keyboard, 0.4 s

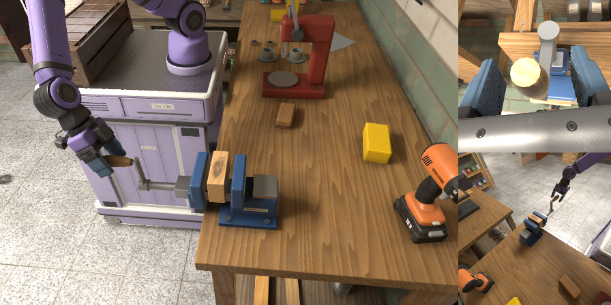R -306 549 543, 45 87 -22, 10 19 98, 68. Camera 1584, -2 69 72, 100 2 0

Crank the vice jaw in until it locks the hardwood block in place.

> d1 f3 s1 x67
